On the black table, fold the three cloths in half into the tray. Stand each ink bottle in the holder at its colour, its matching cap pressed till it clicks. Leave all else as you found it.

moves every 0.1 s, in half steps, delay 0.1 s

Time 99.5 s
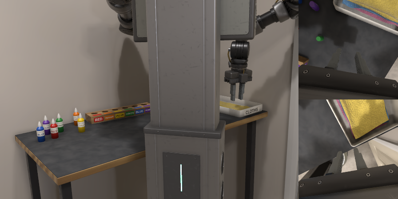C514 R592589588498600508593499536030e645490569 L543589614512598513569501428038e479502619

L499500499
R500500500
hold
hold
B500500503
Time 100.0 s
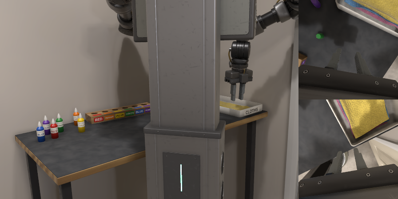C514 R592589588497600508593500536030e646490568 L543589614512598513572500430038e478502619

B498500512
B496500525
L496500499 B494500539
R494498500 L493498499500498500500 B493500550
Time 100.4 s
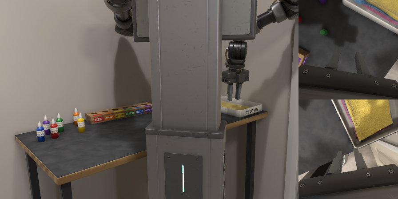C514 R587589590496600508591500541030e643490571 L537589613511598513575500434038e474502616

B492500559
B491499567
B490499572
L499500499 B489499572
